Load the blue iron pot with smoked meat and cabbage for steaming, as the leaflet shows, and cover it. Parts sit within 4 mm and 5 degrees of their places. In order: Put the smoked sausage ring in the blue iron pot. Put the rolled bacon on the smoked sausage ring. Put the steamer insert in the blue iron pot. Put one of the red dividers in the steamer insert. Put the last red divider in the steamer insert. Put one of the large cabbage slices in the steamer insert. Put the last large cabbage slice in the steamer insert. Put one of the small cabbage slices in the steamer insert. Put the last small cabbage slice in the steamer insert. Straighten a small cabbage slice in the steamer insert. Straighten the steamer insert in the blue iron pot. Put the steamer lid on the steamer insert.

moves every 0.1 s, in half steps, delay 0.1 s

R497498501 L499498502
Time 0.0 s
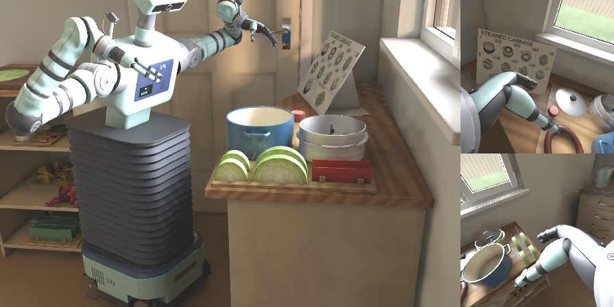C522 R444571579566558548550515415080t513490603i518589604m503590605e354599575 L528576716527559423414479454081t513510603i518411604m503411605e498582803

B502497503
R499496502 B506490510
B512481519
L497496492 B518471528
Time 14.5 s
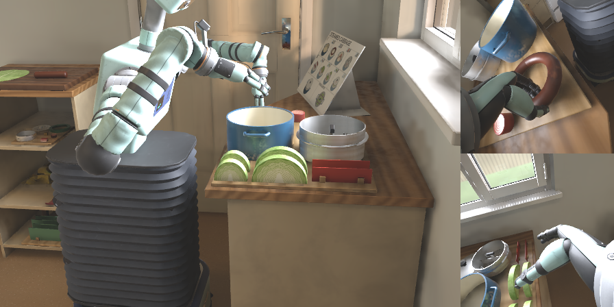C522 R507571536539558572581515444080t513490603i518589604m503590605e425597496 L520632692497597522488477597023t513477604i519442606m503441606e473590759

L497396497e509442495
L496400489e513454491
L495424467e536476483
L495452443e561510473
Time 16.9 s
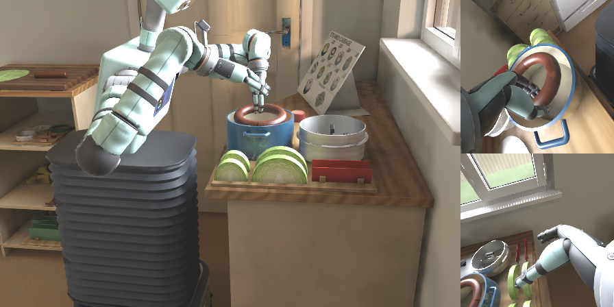C522 R507571536539558572581515444080t513490603i518589604m503590605e424597496 L516616633497597523488477597023t513478604i517442606m504441606e518588715

L499552497e494550495
L497550497e492550494
L498544499t502477492i500521492e490542498
L497534501e491532500
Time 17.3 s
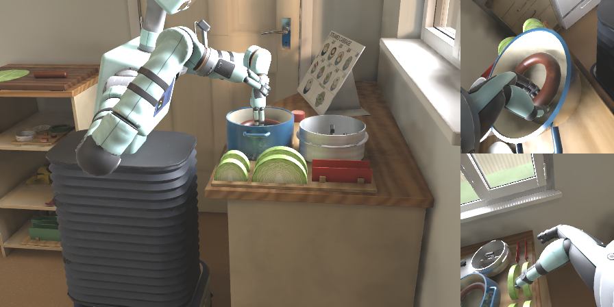C522 R507571536539558572581515444080t513490603i518589604m503590605e425597496 L516629632497597523488477597023t513478604i517442606m504441606e517598715

L496526505e490526502
L497522507e489522504
L498520508e489520504
L497518507500500500500e491520505
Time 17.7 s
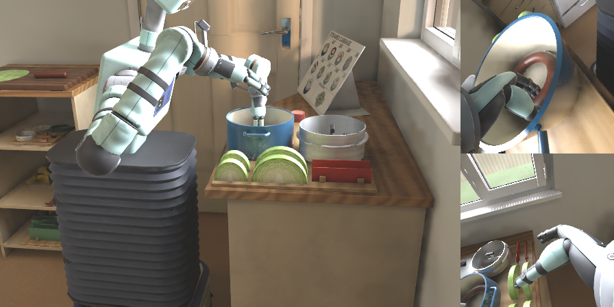C522 R507571536539558572581515444080t513490603i518589604m503590605e424597496 L516635632497597523488477597023t513478604i519443606m504441606e515604716

L497514507
L498510505
L498504504t503475491i498519493
hold
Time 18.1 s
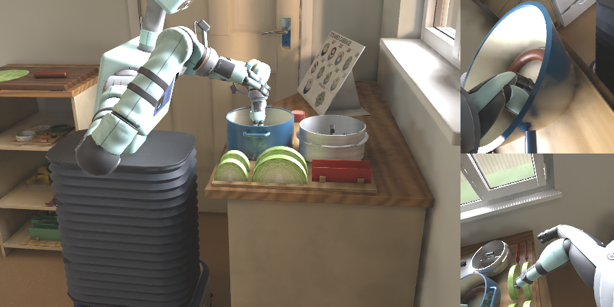C522 R507571536539558572581515444080t513490603i518589604m503590605e424597496 L516639633497597523488477597023t513479604i519444605m504443605e513607717

hold
Lt502487497i500510498m500504499
Lt501500500i501500500m500501500
Lt500501500i501499500m500499500
L498500504t500501500i500499500m500498500
Lt500501500i500498500m500498500
Lt500502500i500497500m500497500
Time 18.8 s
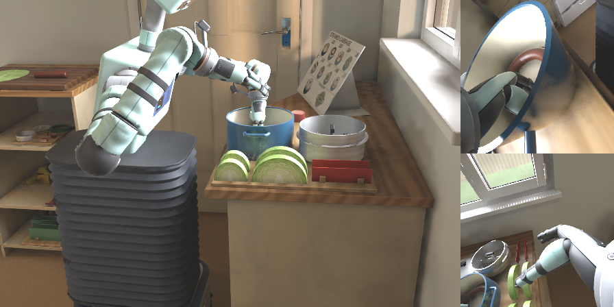C522 R507571536539558572581515444080t513490603i518589604m503590605e424597496 L516639633497597523488477597028t513482605i518442605m504441605e513607717

Lt500502500i500497500
Li500497500m500499500
Li500497500m500499500
Li500497500
Li500497500
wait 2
L499492502
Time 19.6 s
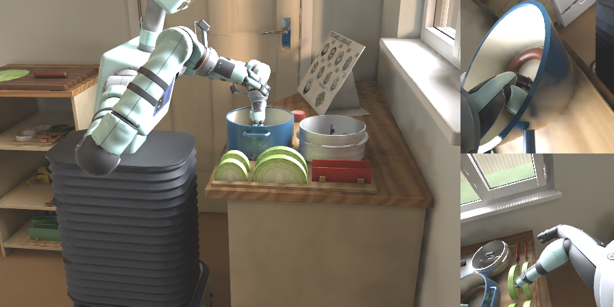C522 R507571536539558572581515444080t513490603i518589604m503590605e424597496 L516639634497597523488477597032t512484605i518439605m504438605e513607717

L498486499
L497474497i500500501m500501500
L497462497
L497444497
